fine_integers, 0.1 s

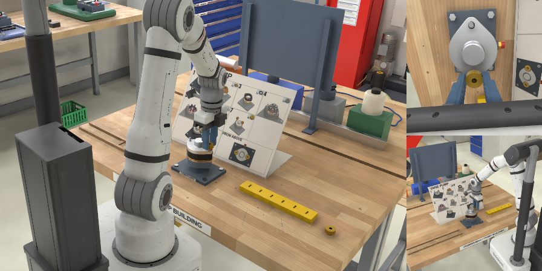R 443 164 971, 0 0 -100, 99 13 0, 27. Base. Camera -474 -720 1675, 63 62 -47, 72 -70 3
44311,16409,97124,-20666,-23616,-53,2709,0,0,0

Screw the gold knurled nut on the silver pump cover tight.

44337,16500,97113,-26553,-16756,-27,1815,16,3,0
